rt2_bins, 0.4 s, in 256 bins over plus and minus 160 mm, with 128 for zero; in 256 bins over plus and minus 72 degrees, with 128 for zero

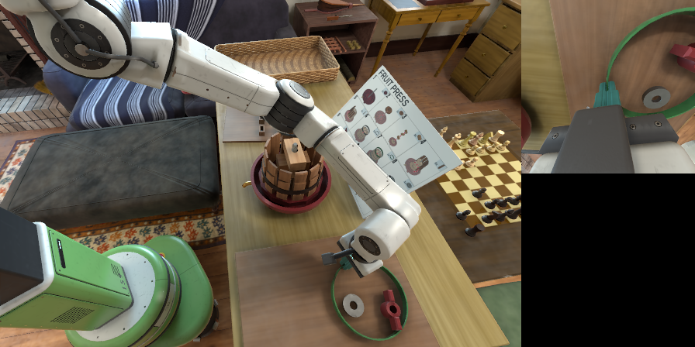R 613 -442 33, 0 1 -100, -15 -99 -1, 3. Base. Camera 330 -452 705, 32 48 -82, 82 -57 -1

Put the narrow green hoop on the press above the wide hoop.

0 129 129 185 128 128 128 254 128 128 128
